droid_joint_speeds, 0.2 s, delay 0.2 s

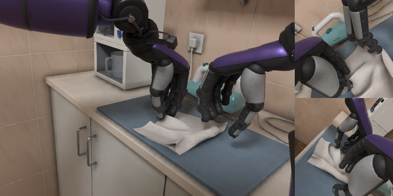R joints -35 119 33 109 119 -29 -18, 761 -422 926, 8 7 -99, 72 68 11, 56, tips 26 41 218, 37 123 220, 7 123 219, -22 124 213, -48 128 191. L joints 101 -8 -94 62 -108 57 -141, 866 -278 892, 3 -1 -100, -80 60 -2, 20, tips 27 -60 217, 36 -106 219, 7 -106 219, -22 -108 212, -48 -111 191. Torso joints 337. Camera 169 -255 1204, 93 5 -37, 8 -99 7

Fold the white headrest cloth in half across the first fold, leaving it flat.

[0.00, 0.00, 0.00, 0.00, 0.00, 0.00, 0.00, 0.67, 0.000, 0.000, 0.000, 0.000, 0.000, 0.000, 0.000, 0.000, 0.000, 0.000, 0.000, 0.000, 0.000, 0.000, 0.000, -0.03, -0.01, -0.02, 0.00, -0.03, -0.02, 0.03, 0.87, -0.001, 0.005, 0.001, 0.000, 0.000, 0.000, 0.000, -0.005, 0.002, 0.000, 0.000, 0.000, 0.000, 0.000, 0.000, 0.000]
